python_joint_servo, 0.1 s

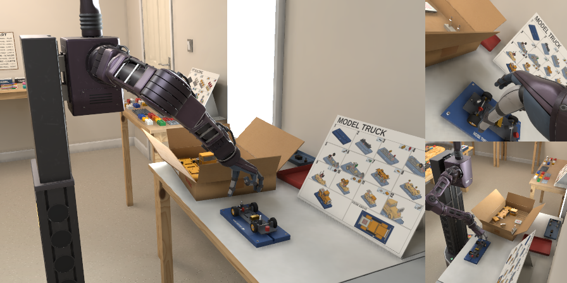R joints 65 84 -107 119 20 -36 75, 391 -331 89, 1 0 -100, 100 1 1, 77, tips 13 -6 104, 19 82 105, 5 85 105, -8 34 55, -18 32 50. Torso joints 742. Base. Camera -168 -1348 575, 40 88 -28, 91 -42 -1
arm.servo_j([1.142, 1.468, -1.859, 2.075, 0.351, -0.623, 1.305])
arm.gripper.move(0.077)
arm.move_thumb(0.013, -0.006, 0.104)
arm.move_index(0.019, 0.082, 0.105)
arm.move_middle(0.005, 0.085, 0.105)
arm.move_ring(-0.008, 0.034, 0.055)
arm.move_little(-0.018, 0.032, 0.050)
torso.move(0.742)
base.move(0.000, 0.000, 0.000)

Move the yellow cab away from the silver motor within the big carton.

arm.servo_j([1.219, 1.501, -1.801, 2.192, 0.511, -0.746, 1.191])
arm.gripper.move(0.072)
arm.move_thumb(0.013, -0.004, 0.104)
arm.move_index(0.019, 0.080, 0.105)
arm.move_middle(0.005, 0.081, 0.105)
arm.move_little(-0.018, 0.033, 0.049)
